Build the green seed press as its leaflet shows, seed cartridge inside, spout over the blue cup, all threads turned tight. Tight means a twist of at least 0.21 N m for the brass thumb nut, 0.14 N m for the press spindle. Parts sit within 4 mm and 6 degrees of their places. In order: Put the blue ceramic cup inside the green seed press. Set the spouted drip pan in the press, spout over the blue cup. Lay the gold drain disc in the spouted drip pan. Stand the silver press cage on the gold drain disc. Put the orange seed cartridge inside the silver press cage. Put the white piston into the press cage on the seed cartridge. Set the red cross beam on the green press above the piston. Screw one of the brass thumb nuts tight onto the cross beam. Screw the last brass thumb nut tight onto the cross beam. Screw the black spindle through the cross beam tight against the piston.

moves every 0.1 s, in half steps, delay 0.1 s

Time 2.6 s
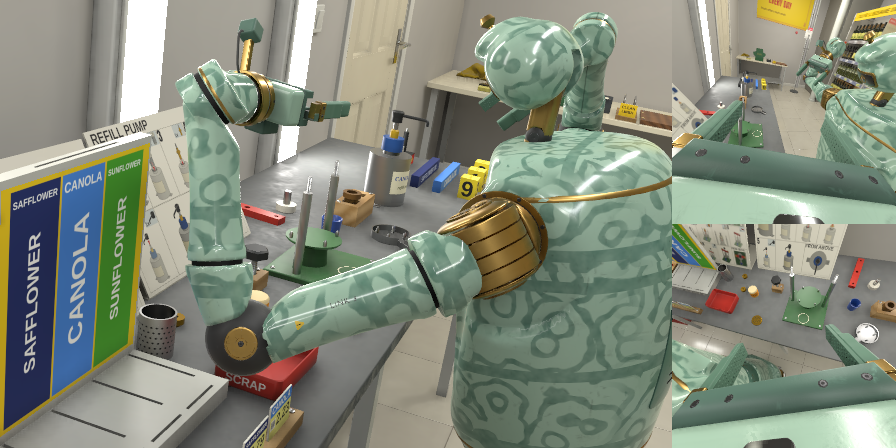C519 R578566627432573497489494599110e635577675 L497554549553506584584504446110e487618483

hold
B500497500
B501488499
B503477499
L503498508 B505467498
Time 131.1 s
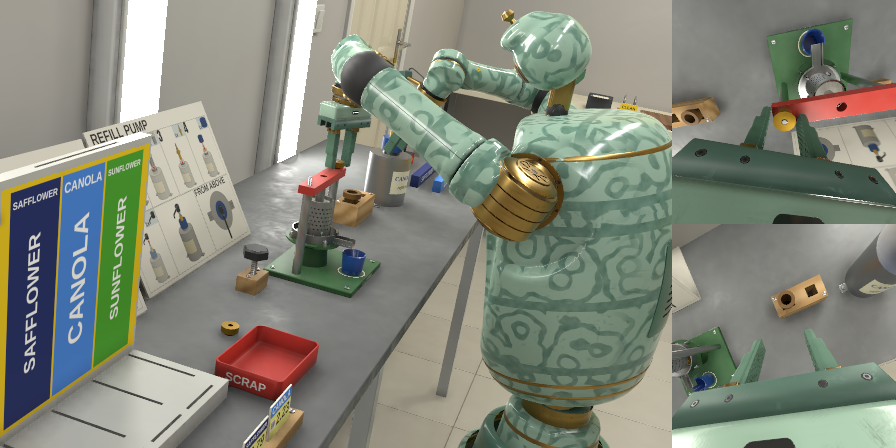C519 R547609720464591522552500586056e632570738 L515609671499600501448500415036e519554598

L500500498500388500500
L500498500500386502500
L502498500500388502500
L502498500500386500500
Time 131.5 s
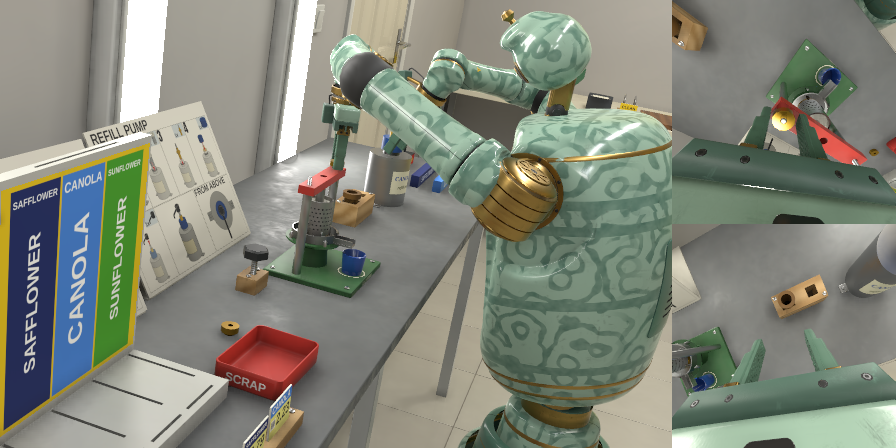C519 R547609719464591522552500586056e632570738 L515609671499600500529501404036e519554598

L501500498500388500500
L501500498500388500500
L500498500500394500500
L500498500500418500500
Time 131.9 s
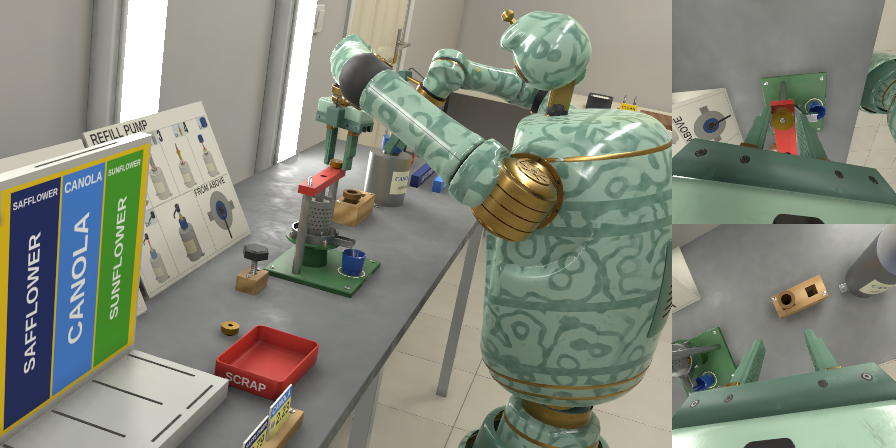C519 R547609719464591522552500586056e632570738 L515609670500600500590500457036e519555598

L502500500500446502500
L501500498500460502500
L500498500500464500500
L500498500500464500500
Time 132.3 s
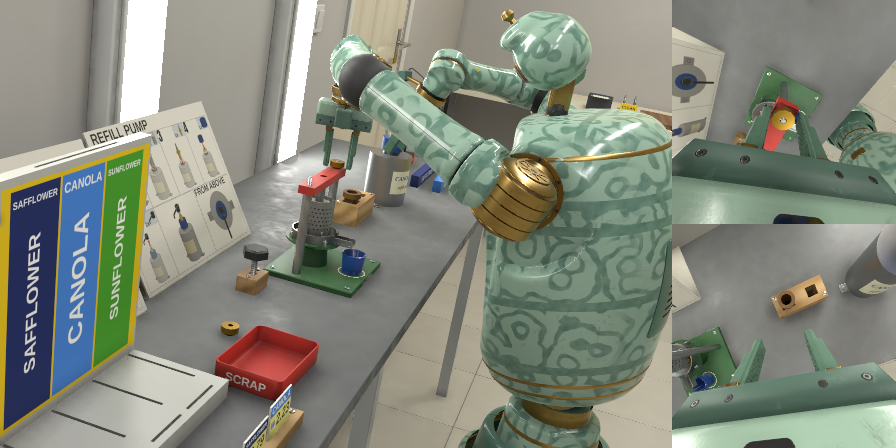C519 R547609719464591522552500586056e632570738 L515609670499600500600501497036e519555598

L502500500500464500500
L501498498500462500500
L501498498500462500500
L502498500500464500500
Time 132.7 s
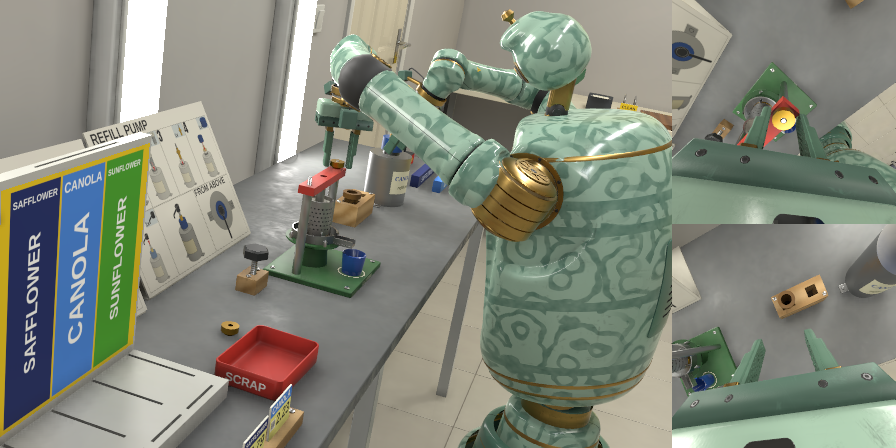C519 R547609719464591522552500586056e632570738 L515609670499600500597500525036e519555598

L502500500500464500500
L500500500500464500500
L500498500500458500500
L502498500500432500500
